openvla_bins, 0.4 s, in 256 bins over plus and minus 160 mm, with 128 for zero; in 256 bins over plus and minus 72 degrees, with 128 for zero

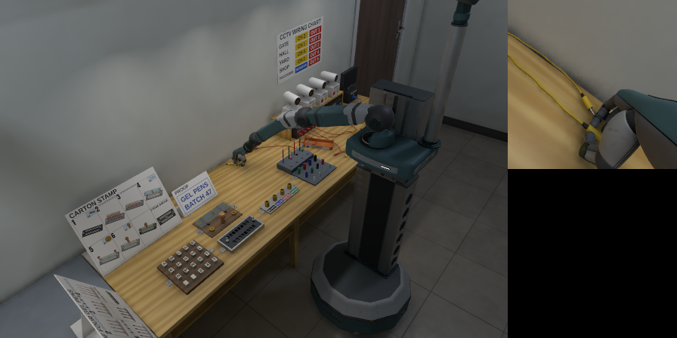R -87 -20 2145, -3 86 51, -71 -37 59, 1, tips 18 34 106, 19 56 108, 7 44 67. Base. Camera 1243, -6 -80 -59

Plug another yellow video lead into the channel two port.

128 126 127 128 128 128 0 129 136 124 130 121 124 128 128 126 128 128 128
